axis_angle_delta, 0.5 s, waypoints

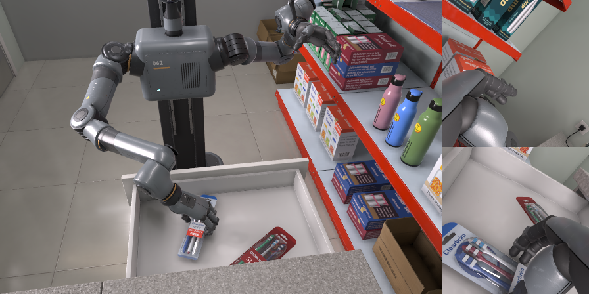R 656 26 35, -7 6 -100, 35 94 3, 52, tips 16 12 124, 27 80 125, 6 81 125, -16 80 121. L 363 417 412, 92 -35 -17, -35 -94 1, 96, tips 17 13 122, 29 -106 124, 6 -107 125, -18 -107 121. Camera 1273 8 863, -75 10 -66, 13 99 0

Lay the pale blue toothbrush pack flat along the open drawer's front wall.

right position: 0.0 0.0 0.8; rotation: -0.28 0.32 -0.91 0.6; gripper: 3.8; thumb: 0.1 1.6 -0.1; index: -0.1 -0.8 0.0; middle: 0.0 -0.4 -0.1; ring: 0.0 -0.2 0.0
left position: 0.0 0.0 0.0
